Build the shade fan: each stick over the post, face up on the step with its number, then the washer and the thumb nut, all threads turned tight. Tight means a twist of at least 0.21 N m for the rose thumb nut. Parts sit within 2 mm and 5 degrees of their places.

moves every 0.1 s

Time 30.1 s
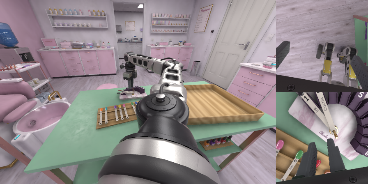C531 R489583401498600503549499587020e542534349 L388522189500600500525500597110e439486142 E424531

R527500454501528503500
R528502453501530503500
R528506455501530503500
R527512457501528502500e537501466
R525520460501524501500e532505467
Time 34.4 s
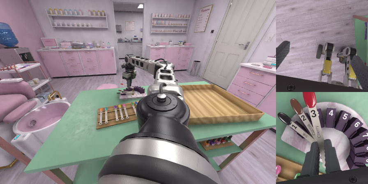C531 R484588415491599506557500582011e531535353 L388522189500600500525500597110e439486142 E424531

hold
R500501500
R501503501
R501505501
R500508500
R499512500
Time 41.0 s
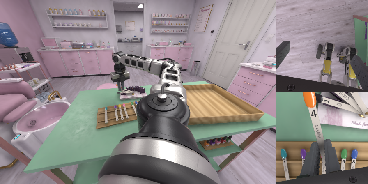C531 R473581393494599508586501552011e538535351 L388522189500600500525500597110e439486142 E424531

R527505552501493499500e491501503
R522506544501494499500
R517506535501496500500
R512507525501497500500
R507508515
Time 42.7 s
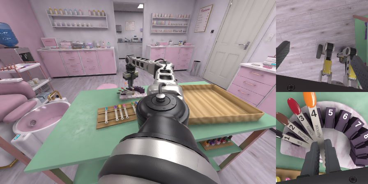C531 R486590417494599508580500560011e531536353 L388522189500600500525500597110e439486142 E424531

R499513500
R500513500
R500512500
R500509500
R500506500
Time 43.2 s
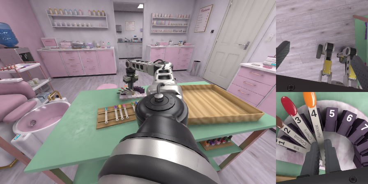C531 R486596417494599508580500560011e531536353 L388522189500600500525500597110e439486142 E424531

R500503500
hold
hold
R500500500500499500510
R500500500500500500508
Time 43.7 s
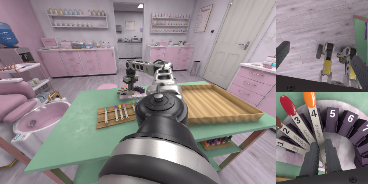C531 R486597417494599508580500560021e531536353 L388522189500600500525500597110e439486142 E424531

hold
hold
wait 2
R500494500
R500487500
R500476499
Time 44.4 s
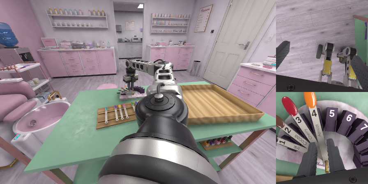C531 R486594417494599508580500560019e531536353 L388522189500600500525500597110e439486142 E424531

R499469494
R496474476500503500500
R494485458500506500500
R492493445500508500500e532499489
R491497439500510500500e528502489
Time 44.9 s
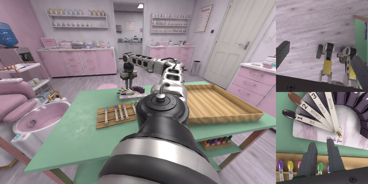C531 R483583401494599510584500554019e542534350 L388522189500600500525500597110e439486142 E424531

R490500437499511500500
R491503437499511500500
R491508438499510500500
R491514440499509500500
R492522448499508500500
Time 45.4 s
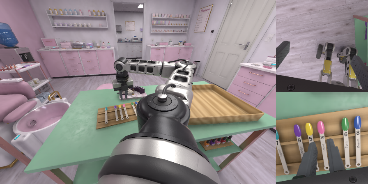C531 R478586367496599511593499537019e551534345 L388522189500600500525500597110e439486142 E424531

R493526458499506500500e497502502
R496527470498504500500
R497525482
R499522491499501500500
R500518498
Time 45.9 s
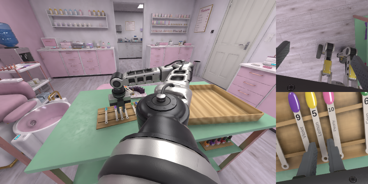C531 R476600353497599510595500530019e549534346 L388523189500600500525500597110e439486141 E424531

R500513500
R500509500
R500505500
hold
R500500500
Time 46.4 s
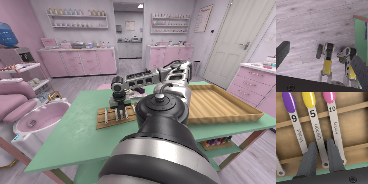C531 R476604353497599510595500530019e548534347 L388523189500600500525500597110e439487141 E424531

hold
R500500500500500500481
hold
hold
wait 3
R500494500
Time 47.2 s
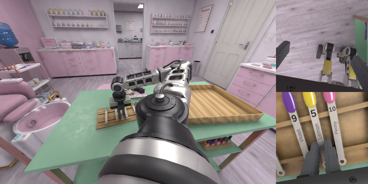C531 R476604353497599510595500530011e548534347 L388523189500600500525500597110e439487141 E424531

R500487501
R502477508
R504469518
R506464531e506504497
R508464543500499500500
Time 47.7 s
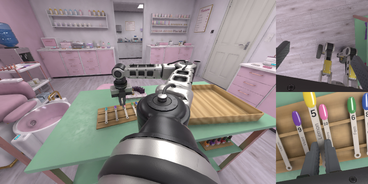C531 R478588364497599510595500530011e551534345 L388523189500600500525500597110e439486142 E424531

R510473553
R511483558
R511492561501499500500
R511498562
R511502561
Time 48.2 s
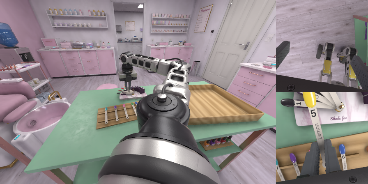C531 R484582396496600509595501532011e546534348 L388522189500600500525500597110e439486141 E424531

R510505557501499499500
R509506548
R507507539
R505508527
R502509517
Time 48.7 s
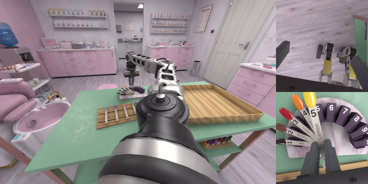C531 R488585417497600509595500532011e533535353 L388522189500600500525500597110e439486141 E424531

R501509508
R500508503
R500506501
hold
hold
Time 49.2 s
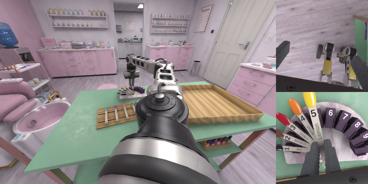C531 R488588418497599510595500532011e531535353 L388522189500600500525500597110e439486141 E424531

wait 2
R500501500
R500502500
R500505500
R500507500
R500510500
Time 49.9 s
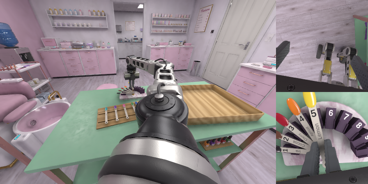C531 R488591418497599510595500532011e531535353 L388522189500600500525500597110e439486141 E424531

R500512500500500501500
R500512500
R500511500
R500508500
R500506499
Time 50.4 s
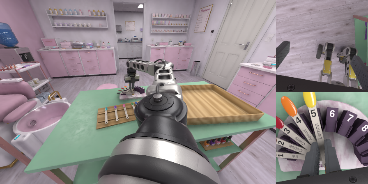C531 R488596418496599510595500532011e531536353 L388522189500600500525500597110e439486141 E424531

hold
hold
hold
R500500500500500500510
R500500500500500500509
hold
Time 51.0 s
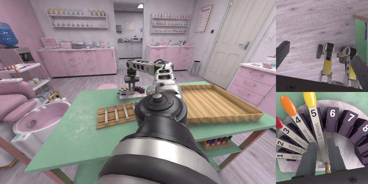C531 R488597418496599510595500532021e531536353 L388522189500600500525500597110e439486142 E424531

hold
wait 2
R500493500
R500485500
R501475496
R502470489
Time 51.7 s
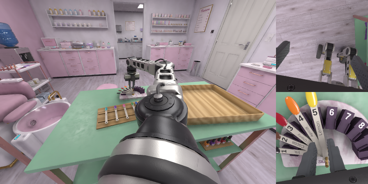C531 R488591417496599510595500533020e532535353 L388522189500600500525500597110e439486141 E424531

R505476471e528499492
R507488453e540500486
R510496442500501500500e545500480 L500499500
R510499436499501500500
R510503433
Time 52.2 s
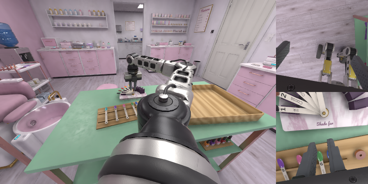C531 R492583396496599511595500532020e553534344 L388522189500600500525500597110e439486142 E424531

R510508434499501500500
R510517440e529500476
R508526449e521503481
R505529462
R503528475
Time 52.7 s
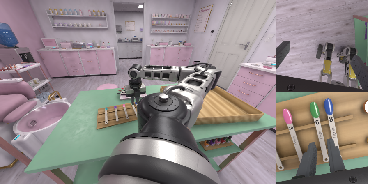C531 R497593363496599511595500531020e566534333 L388522189500600500525500597110e439486141 E424531

R502525487
R501521495
R500516499
R500511500
R500506500
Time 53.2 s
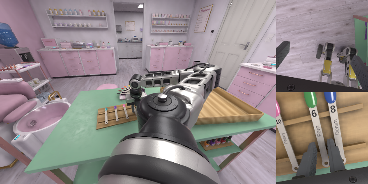C531 R497604360496599510595500531020e566534332 L388523189500600500525500597110e439487141 E424531

hold
hold
R500500500500501500480
hold
hold
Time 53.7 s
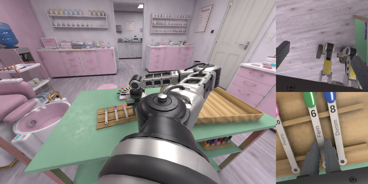C531 R497604360496599510595500530011e566534333 L388523189500600500525500597110e439487141 E424531

hold
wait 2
R500493500
R500485502
R499474510500501500500e500502500
R498465521500502499500e494504505
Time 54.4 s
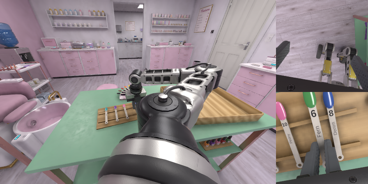C531 R497598362496599510596500529011e567534332 L388523189500600500525500597110e439487141 E424531

R496462536500504499500
R495464549500506500500
R493474559500509500500
R493488564500511500500
R493497566501511500500
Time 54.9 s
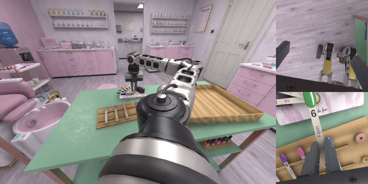C531 R494581392498600509599501514011e554533343 L388522189500600500525500597110e439486142 E424531

R494502564501510500500
R494505556501508499500
R495507545501506499500
R497509532502504500500
R499510521502503500500
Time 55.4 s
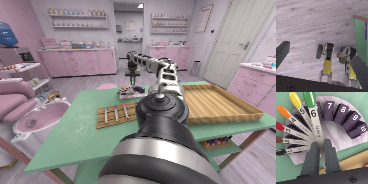C531 R491584417499600510600501502011e535534352 L388522189500600500525500597110e439486142 E424531

R500510511
R500509504
hold
R500502501
hold
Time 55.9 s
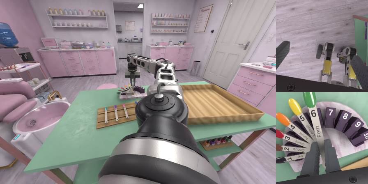C531 R491587419500599511600500501011e532535353 L388522189500600500525500597110e439486142 E424531

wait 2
R501501500
R501503500
R500505500
R500506500
R500509500
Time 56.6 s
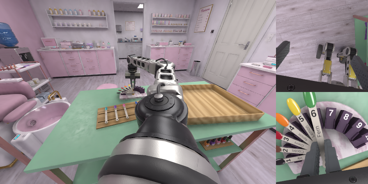C531 R491589419500599511600500501011e532535353 L388522189500600500525500597110e439486142 E424531

R500511500
R500511500
R500510500
R500508500
R500505500
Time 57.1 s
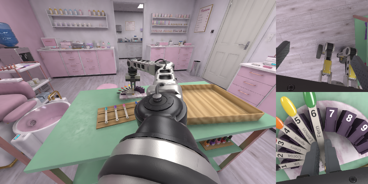C531 R491595419500599511600500501011e532535353 L388522189500600500525500597110e439486142 E424531

R500502500
hold
R500500500
hold
R500500500500500500510
R500500500500500500509
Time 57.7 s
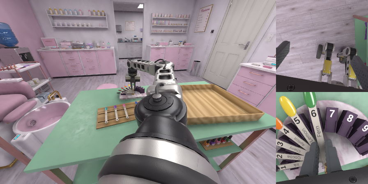C531 R491595419500599511600500501021e532535353 L388522189500600500525500597110e439486142 E424531

hold
hold
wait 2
R500494500
R500487499
R498477497
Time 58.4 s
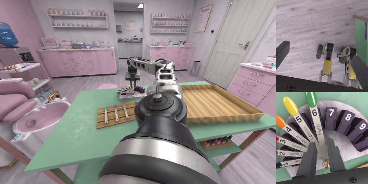C531 R491592418500599511600500501020e532535353 L388522189500600500525500597110e439486142 E424531

R495471491500499500500
R487478474500497499500
R478489458500495499500
R474496448500494500500e518500495
R472498444499494500500e513502496
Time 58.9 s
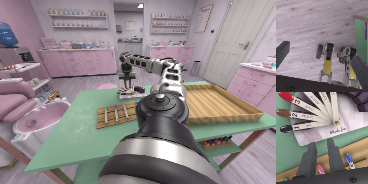C531 R481583399499599511600500509020e539534351 L388522189500600500525500597110e439486142 E424531

R471499443499494500500
R471500443499493500500
R471502443499492500500
R471504443499492500500
R471511444499493500500
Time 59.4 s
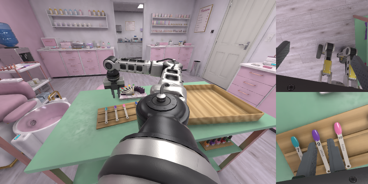C531 R466584368498599511597499523020e539534351 L388522189500600500525500597110e439486142 E424531

R472517447499494500500
R476521453499495500500
R480523461499496500500
R486524472499497500500
R492524483
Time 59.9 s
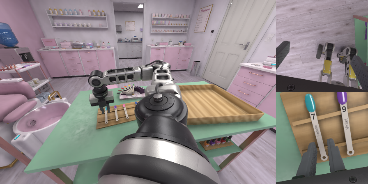C531 R455596348498599510595499530020e528536354 L388522189500600500525500597110e439486142 E424531

R497521492
R499517498
R500513500
R500509500
R500504500
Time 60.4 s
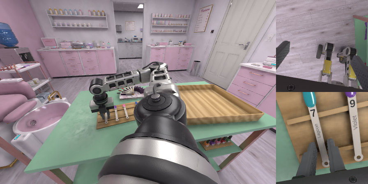C531 R454604346498599510595499530020e526537354 L388522189500600500525500597110e439486142 E424531

hold
hold
R500500501500499501480
hold
R500500500500500500500
hold
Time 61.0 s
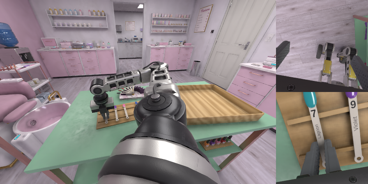C531 R454604347496599510595500531011e526537354 L388522189500600500525500597110e439486142 E424531

hold
hold
R500494500
R501487501
R505478508500502500500
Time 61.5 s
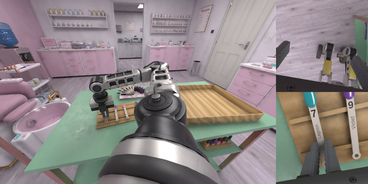C531 R455600347497599510595500530011e527537354 L388522189500600500525500597110e439486142 E424531

R510471518500504500500
R517466531500507500500
R523466541500509500500
R527472548500511500500e521499494
R528480552500513499500e516501495
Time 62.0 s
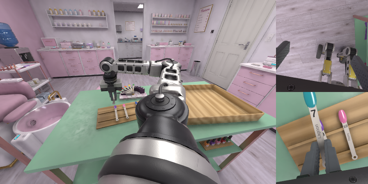C531 R466583368498599510599501514011e537534351 L388522189500600500525500597110e439486142 E424531

R530490555500514499500e512501496
R531497556501515500500e509500497
R531500556501516500500
R531501556501516500500
R529503554501514500500
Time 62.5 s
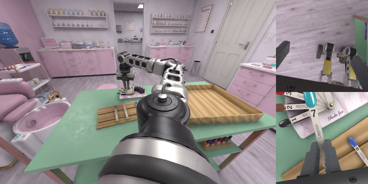C531 R483582398501600510599500485011e541534350 L388522189500600500525500597110e439486142 E424531

R527504551501511499500
R523505544501509499500
R518506535501508500500
R512507524501505500500
R507508515501503499500
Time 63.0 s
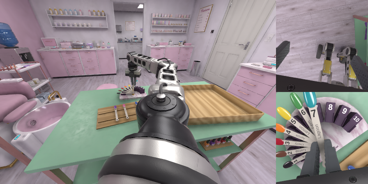C531 R494585417503600509596500471011e534535352 L388522189500600500525500597110e439486141 E424531

R503509507
R501509503
hold
R499502500
hold
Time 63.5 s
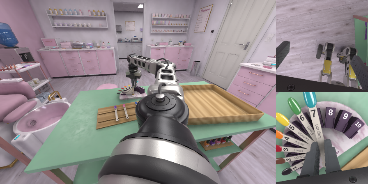C531 R494588418504599510596500471011e533535353 L388522189500600500525500597110e439486142 E424531

hold
hold
R500502500
R500504501500500501500
R501506501
R501508500
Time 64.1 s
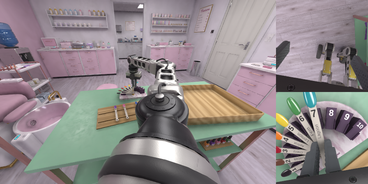C531 R494590418503599510596500471011e533535353 L388522189500600500525500597110e439486142 E424531

R500512500
R500513500
R500510500
R500507500
hold
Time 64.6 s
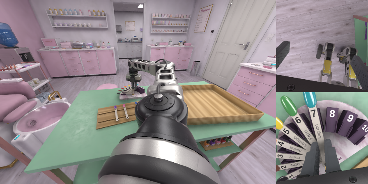C531 R494595418503599510596500471011e533535353 L388522189500600500525500597110e439486142 E424531

hold
hold
R500500500500500500510
R500500500500500500509
hold
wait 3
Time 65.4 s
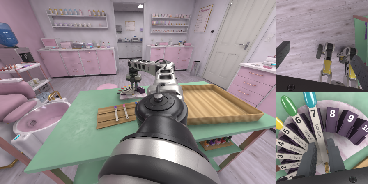C531 R494595418503599510596500471020e533535353 L388522189500600500525500597110e439486142 E424531

R500494500
R500486499
R501477494500498500500
R503473486500496500500
R507480469500492500500e533499489
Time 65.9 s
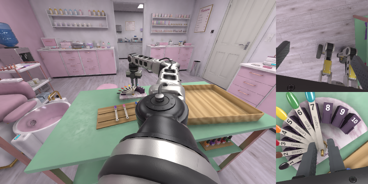C531 R495585414502599510597501475020e536534352 L388522189500600500525500597110e439486142 E424531

R509490453500488500500
R511497443500483500500
R512499438500479499500
R512504436499477499500
R511510437498478500500e536502470
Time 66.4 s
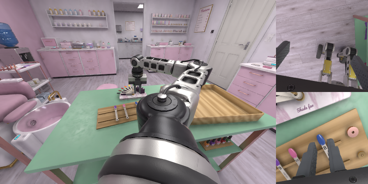C531 R501584382499599512599500510020e560533338 L388522189500600500525500597110e439486142 E424531

R510518444499482500500
R508526453499486500500
R506529466498491500500
R504527479499495500500
R502523490499497500500
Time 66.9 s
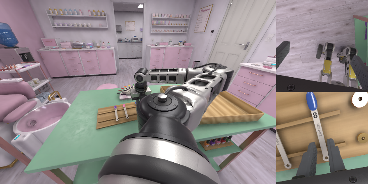C531 R504598363497599511596500529020e571533327 L388522189500600500525500597110e439486142 E424531

R500519496e501504500
R500515499
R500511500
R500506500
hold
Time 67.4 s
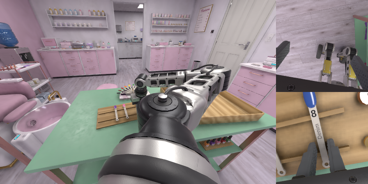C531 R504604362497599510595500530020e571534328 L388522189500600500525500597110e439486142 E424531

hold
R500500500500500500480
hold
hold
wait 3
R500493500
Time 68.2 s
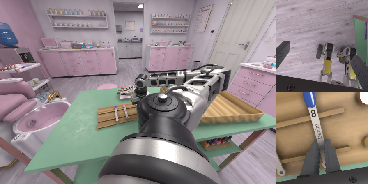C531 R504604362497599510595500530011e571534328 L388522189500600500525500597110e439486142 E424531

R500485502500501500500
R499474510500504500500
R497466520500508500500e493500508
R495462534500514500500e486502516
R493463547500519500500
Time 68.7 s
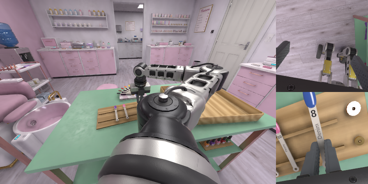C531 R503589371498599510598500518011e568534331 L388522189500600500525500597110e439486142 E424531

R492475555500527500500
R491488560501533500500
R491497561501534499500
R492502558501532499500
R493505551501525500500
